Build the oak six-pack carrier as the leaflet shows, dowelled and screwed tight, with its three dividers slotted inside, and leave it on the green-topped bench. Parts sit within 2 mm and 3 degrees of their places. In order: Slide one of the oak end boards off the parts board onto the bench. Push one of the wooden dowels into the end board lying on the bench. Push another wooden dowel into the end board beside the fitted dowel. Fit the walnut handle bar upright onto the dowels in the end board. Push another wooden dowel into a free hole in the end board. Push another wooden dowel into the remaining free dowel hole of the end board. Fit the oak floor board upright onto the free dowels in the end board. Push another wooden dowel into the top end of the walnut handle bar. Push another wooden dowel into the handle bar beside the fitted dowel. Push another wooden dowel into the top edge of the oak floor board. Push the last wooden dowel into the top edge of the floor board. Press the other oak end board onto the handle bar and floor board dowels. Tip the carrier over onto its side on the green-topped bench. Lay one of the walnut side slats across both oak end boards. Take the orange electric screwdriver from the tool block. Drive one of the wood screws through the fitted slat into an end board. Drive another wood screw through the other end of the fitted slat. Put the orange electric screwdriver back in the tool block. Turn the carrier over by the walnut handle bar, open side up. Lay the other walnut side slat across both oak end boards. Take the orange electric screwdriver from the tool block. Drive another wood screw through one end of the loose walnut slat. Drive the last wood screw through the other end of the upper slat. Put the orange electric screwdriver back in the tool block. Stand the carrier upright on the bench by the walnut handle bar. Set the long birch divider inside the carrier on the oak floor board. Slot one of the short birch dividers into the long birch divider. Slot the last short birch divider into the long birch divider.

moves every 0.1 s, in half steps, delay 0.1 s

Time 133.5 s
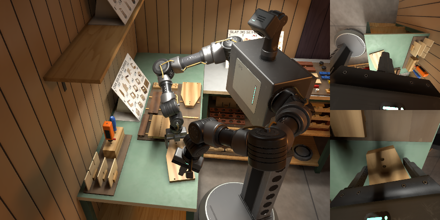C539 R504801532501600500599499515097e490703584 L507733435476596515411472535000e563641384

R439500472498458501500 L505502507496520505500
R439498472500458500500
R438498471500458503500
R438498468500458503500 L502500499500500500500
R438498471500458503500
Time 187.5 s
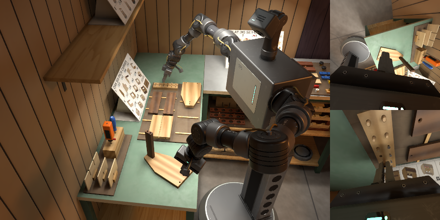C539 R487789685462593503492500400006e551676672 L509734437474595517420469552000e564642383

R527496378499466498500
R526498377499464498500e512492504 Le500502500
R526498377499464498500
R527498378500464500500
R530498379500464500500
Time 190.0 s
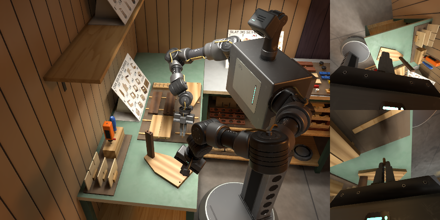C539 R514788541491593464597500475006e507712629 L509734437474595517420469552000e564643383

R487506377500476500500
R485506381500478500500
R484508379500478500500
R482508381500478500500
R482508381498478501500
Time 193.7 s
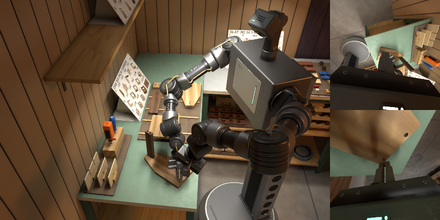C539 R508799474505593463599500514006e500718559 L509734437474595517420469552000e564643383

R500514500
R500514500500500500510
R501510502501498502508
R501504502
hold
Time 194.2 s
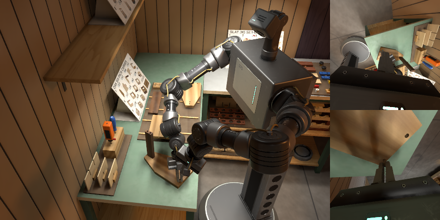C539 R508800474505593462599501514006e500719559 L509734437474595517420469552000e564643383

R500502500502500499500
R502494499
R501482494
R501474494
R501474494
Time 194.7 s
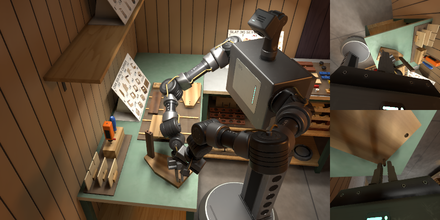C539 R508798473505593463599500514014e499717558 L509734437474595517420469552000e564643383

hold
R500492497
hold
R500498500500500500486
R500500500
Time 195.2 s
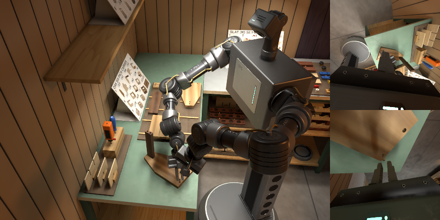C539 R508796473505593463599500514014e499716557 L509734437474595517420469552000e564643383

hold
hold
hold
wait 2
R500508500
R500518500
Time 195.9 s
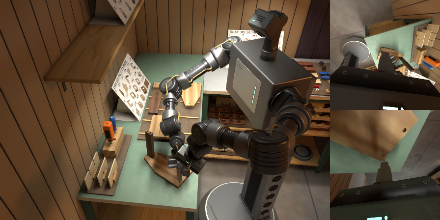C539 R508796473505593463599500514000e499716557 L509734437474595517420469552000e564643383

R500526500
R500526500
R500532500
R500534500500500500500
hold
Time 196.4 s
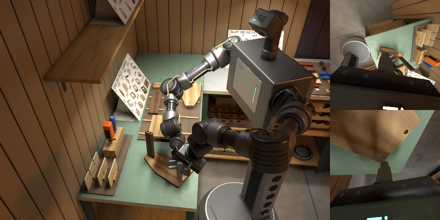C539 R508798472504593463599501514000e500718557 L509734437474595517420469552000e564643383

hold
hold
R500520500
R500512500
R500502500
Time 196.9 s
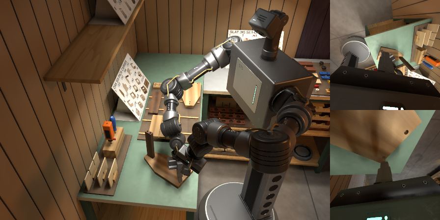C539 R508798473504592462599501514000e500718558 L509734437474595517420469552000e564643383

R500490500
R501474502
R501460509500502500520
R504460544500508500500
R508470580500516500500
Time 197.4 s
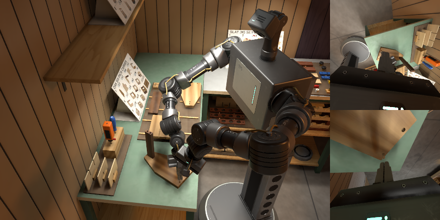C539 R508793473504593463599501513008e498716558 L509734436474595517420469552000e564643383

R510482611500522500500
R513490623500524500500
R514494627500524500500
R516494626500524500500
R514494624500524500500
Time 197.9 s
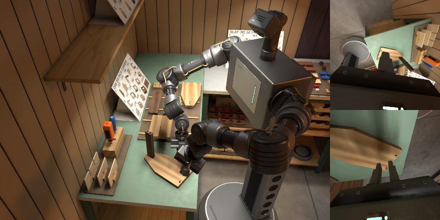C539 R511789503496593462600501493020e496716587 L509734437474595517420469552000e564643383

R514496624502524499500
R513496626502524499500
R511496627500524497500
R510498625499526498500
R507496625500528500500
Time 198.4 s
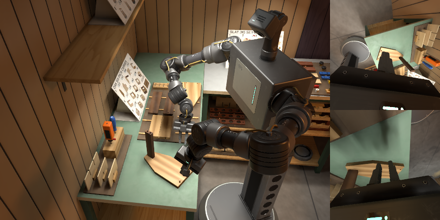C539 R514788530490593464597500475020e500716611 L509734437474595517420469552000e564643383

R504498627500528500500
R498498626500528500500
R494500627500530500500e582454626
R489498627500532500500e585444617
R485500628500534500500e588436607
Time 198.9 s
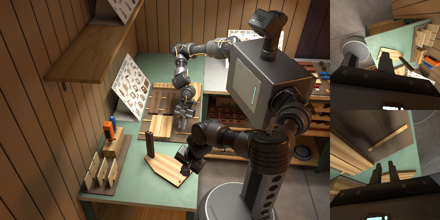C539 R514787564481593468586500450020e520706648 L509734437474595517420469552000e564643383

R482500628500536500500
R478500625500536500500
R474500626500536500500
R474502626500536500500
R474502626500538500500
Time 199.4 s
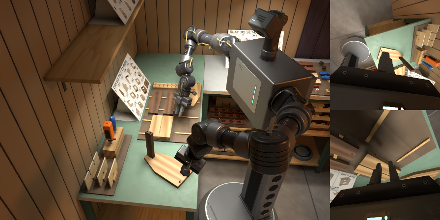C539 R509787591473593474570500429020e536693664 L509734437474595517420469552000e564643383

R476502625500538500500
R474500626500538500500
R475500628500536500500
R477500627501536502500
R475502628501538502500
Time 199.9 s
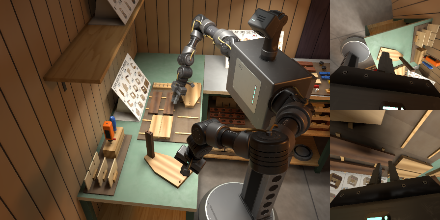C539 R503788622467593484545500411020e549679671 L509734437474595517420469552000e564643383

R476502629500538500500
R475502628500538500500
R477500627500536500500
R478500628500538500500
R478500628500538500500
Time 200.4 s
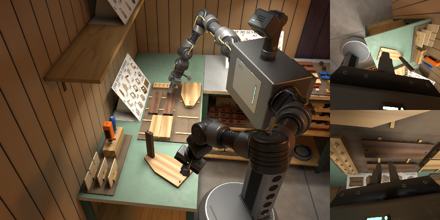C539 R497788652463593494515500401020e554672673 L509734437474595517420469552000e564643383

R478504625501536502500
R480506621503534500500
R487516610502526499500
R494526595500518500500
R501530570
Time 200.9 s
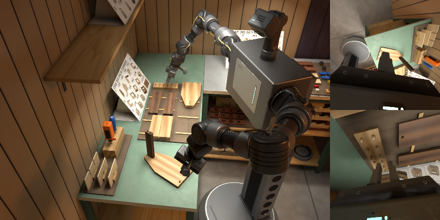C539 R493791683463593505488500401020e553674673 L509734437474595517420469552000e564643383

R505526548
R505516524
hold
R500500500
hold
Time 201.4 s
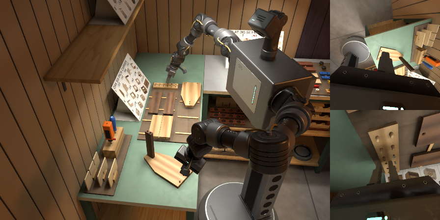C539 R493794690463593505487500401020e551677672 L509734437474595517420469552000e564643383

hold
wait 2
R500510500
R499520498500502500500
R499526498
R500524500
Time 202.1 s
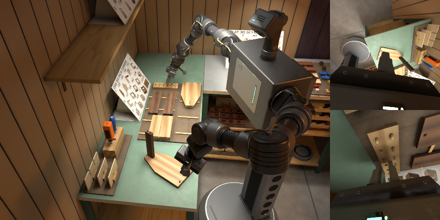C539 R493797690463593505486500401020e551679672 L509734437474595517420469552000e564643383

R500518500
hold
hold
R502498499500500500480
hold
hold
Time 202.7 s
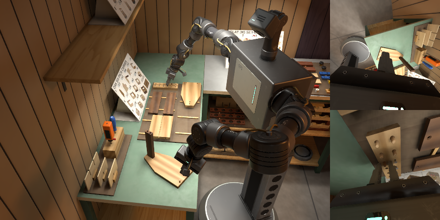C539 R493800690463593505486500401020e549682671 L509734437474595517420469552000e564643383

hold
hold
hold
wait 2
R500484500 L500500500
R500466497
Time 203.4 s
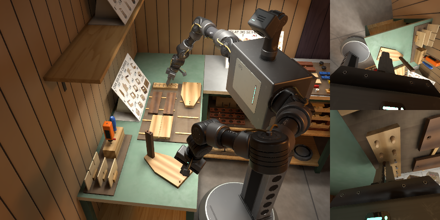C539 R493800690463593505486500401006e550681671 L509734437474595517420469552000e564643383

R503446483500496500500
R506444459500488500500
R513458425500478500500e529460509 Le500500500
R518480394500468500500
R520494376500464500500
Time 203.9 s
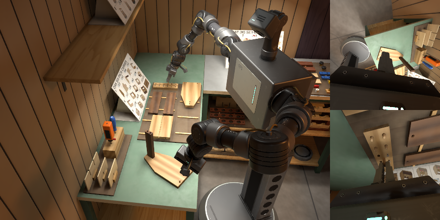C539 R494789683463593503493501400006e554672673 L509734437474595517420469552000e564643383

R521500373499462498500
R521498373497462500500
R522498372497462500500
R523498373500464500500
R522498372500464500500
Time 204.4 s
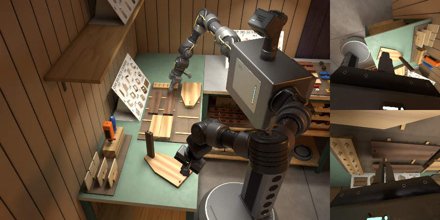C539 R499788649464593490526500404006e555672673 L509734437474595517420469552000e564643383

R523498373500462500500
R521498373500462500500
R523500373499462498500
R522498372499464498500
R524498371499462498500
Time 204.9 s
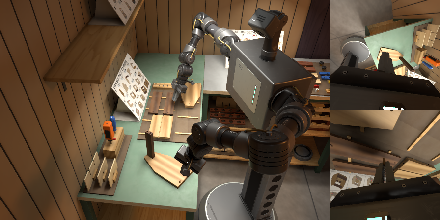C539 R505788619469593480554500416006e549679671 L509734437474595517420469552000e564643383

R523498373500462500500
R524498375500462500500
R523498373498464501500e438560461
R523498373500464500500e426564447
R522498375500464500500e422566438
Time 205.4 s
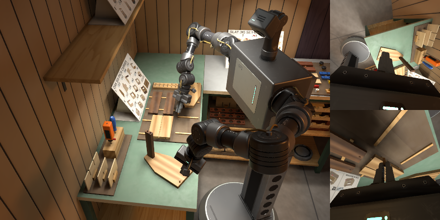C539 R511788589476593471577500437006e535694663 L509734437474595517420469552000e564643383

R522498375500464500500
R521500373500464500500
R519502374500464500500
R516504374502464499500
R514506375502466499500
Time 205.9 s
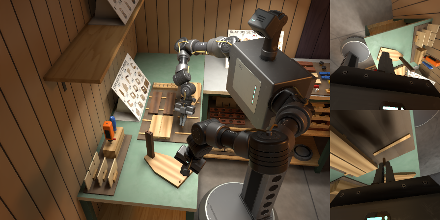C539 R515788561484593465592500460006e520707647 L509734437474595517420469552000e564643383

R513506376500468500500
R510508375500470500500e437530368
R510508375500470500500
R509510374500468500500
R507510375500468500500
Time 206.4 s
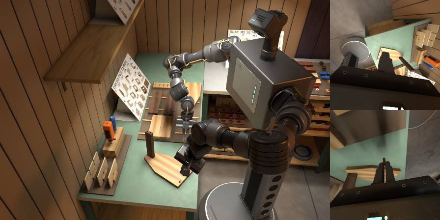C539 R518790531494593463599500486006e503717616 L509734437474595517420469552000e564643383

R506510376500470500500
R505510379500472500500
R508516389500478500500
R509522405500484500500
R508522431
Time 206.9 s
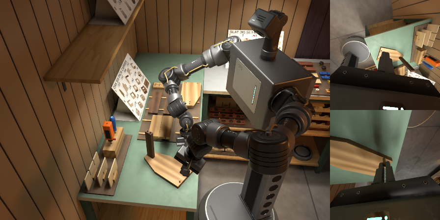C539 R520793499505593463599500511006e498721581 L509734437474595517420469552000e564643383

R505520452498498501500
R503512476
R501506492
hold
hold
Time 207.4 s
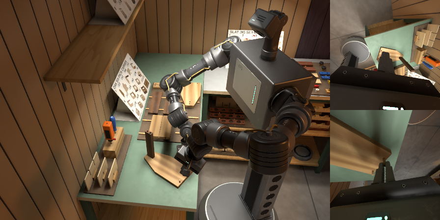C539 R521797491505593463599500513006e500723575 L509734437474595517420469552000e564643383

hold
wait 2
R500500497
R500502493
R500502490500498500500
R500502490
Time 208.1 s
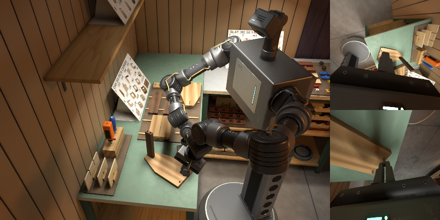C539 R521797490505593463599500513006e500723575 L509734437474595517420469552000e564643383

R500502493
R500504497
R500506500
R501506502
R500506500
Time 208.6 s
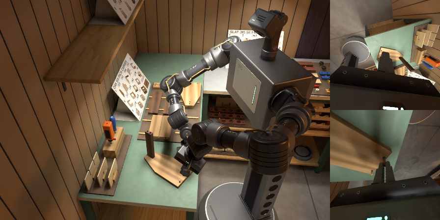C539 R521798489505593463599500514006e500724573 L509734437474595517420469552000e564643383

R500506500
R500506500
hold
hold
hold
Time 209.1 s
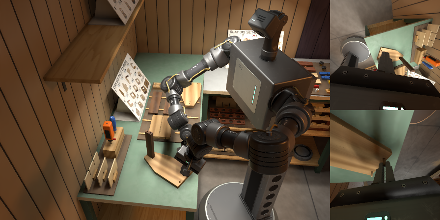C539 R521799489505593463599500514006e500724574 L509734437474595517420469552000e564643383

hold
R500506500
R500510500
R500514500
R500514500500500500510
R500510500500500500508
R501504502
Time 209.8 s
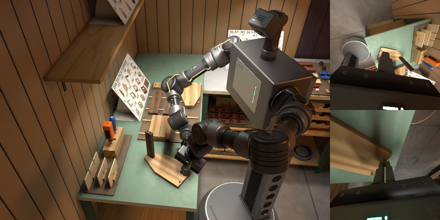C539 R521800489505593463599500514006e501725574 L509734437474595517420469552000e564643383

R500502500
R500494500
R500488497
R502480496
R501476494
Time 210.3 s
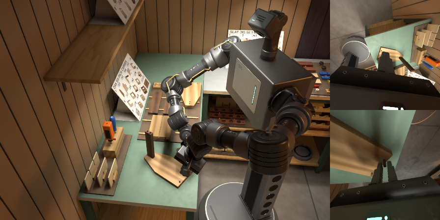C539 R521799489505593463599500514014e500724573 L509734437474595517420469552000e564643383

R501476494
R499484496
hold
hold
R501500502500500500486
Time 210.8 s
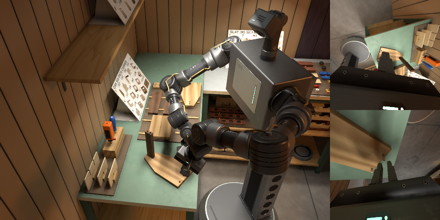C539 R521796488505593463599500514014e499723572 L509734437474595517420469552000e564643383

hold
hold
hold
hold
R500508500
R500518500
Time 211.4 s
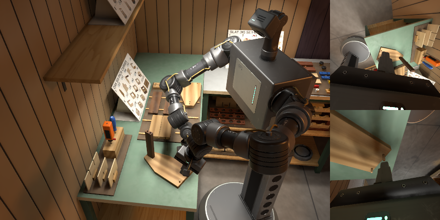C539 R521796488505593463599500514000e499723572 L509734437474595517420469552000e564643383

R502524499
R500524500
R500532500
R500534500
hold
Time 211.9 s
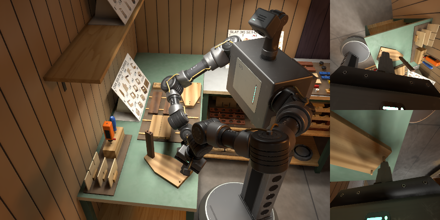C539 R521798488505592462599501514000e501724573 L509734437474595517420469552000e564643383

R500530500
hold
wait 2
R500520500
R502512499
R502502499
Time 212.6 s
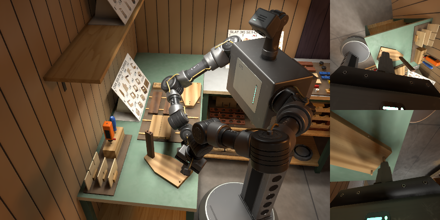C539 R521798488505592462599501514000e501724573 L509734437474595517420469552000e564643383

R502490499
R500474500
R500460507499502498540
R499454537496510491540
R498458570490518483540
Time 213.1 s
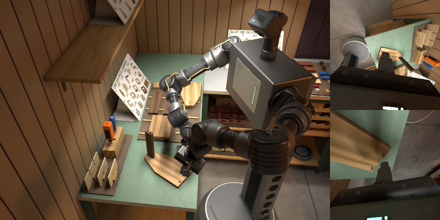C539 R521792490506592462599498512008e498721575 L509734436474595517420469552000e564643383

R494466599485524476540
R494472612483528473540
R496476616482528471540
R496476616482528471540
R496476613483528473540
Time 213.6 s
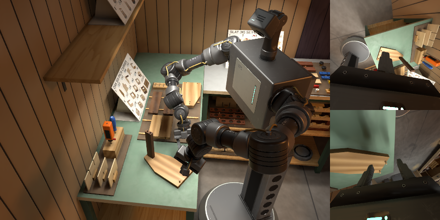C539 R520785515515584448597478492080e503720612 L509734437474595517420469552000e564643383

R495476611485530472530
R492476611484530470500
R491478612482528471500
R489480606482528471500
R485482601483528473500
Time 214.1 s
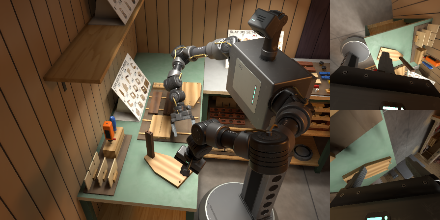C539 R518779542519572434585454474110e520711645 L509734437474595517420469552000e564643383

R481486594483530473500
R479488591483530473500
R477490585483528473500
R473492583483528473500
R470496580483528473500
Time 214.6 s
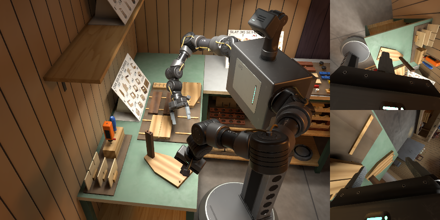C539 R512776563516558420564432464110e534700660 L509734437474595517420469552000e564643383

R469496578483530473500
R469496574483530473500
R469498574483530473500
R466500573483528473500
R466500573483528473500
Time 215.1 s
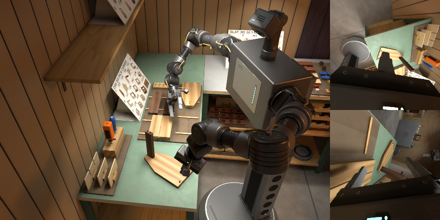C539 R506775580508545411540417462110e540696665 L509734437474595517420469552000e564643383

R466498573483528473500
R466498573483530473500
R464498574483530473500
R465502571483528473500
R456512563485526476500
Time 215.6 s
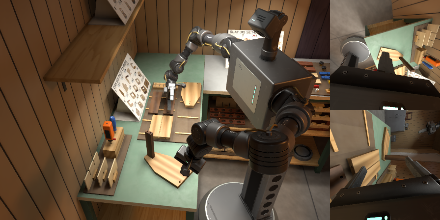C539 R496775599494530405508405469110e545697667 L509734437474595517420469552000e564643383

R450526550489522481500
R452532529492514489500
R461530510
R477518499
R490508497
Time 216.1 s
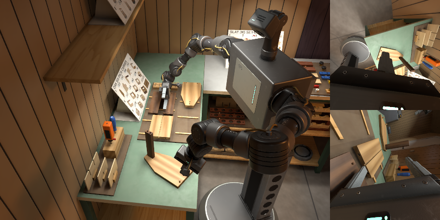C539 R487781606487525404496403475110e543707663 L509734437474595517420469552000e564643383

hold
hold
hold
hold
hold
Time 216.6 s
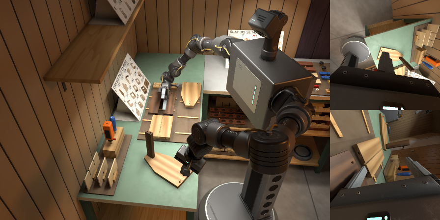C539 R487781606487526404496403475110e543707662 L509734437474595517420469552000e564643383

R499508491
R499518481
R498526472
R495526469
R495520469
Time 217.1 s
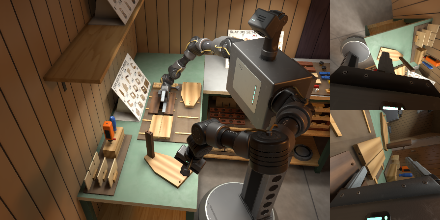C539 R486784603487526404497403475110e542710661 L509734437474595517420469552000e564643383

R496512471
R496504471
R497502468
R496504466
R495506462
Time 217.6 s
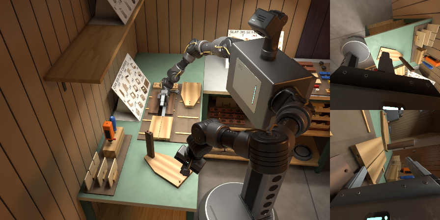C539 R485787595487526404497403474110e540713658 L509734437474595517420469552000e564643383

R496504459e486504490
R494500457
R496498459
R494500460500500500500
R496500463
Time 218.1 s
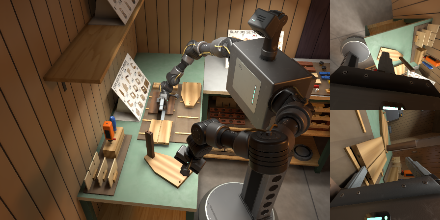C539 R484788586487526404496403474110e538714657 L509734437474595517420469552000e564643383

R495498469
R497502482498500501500
R500504493496500501500
R500506500496500501500
R500506500496500501500
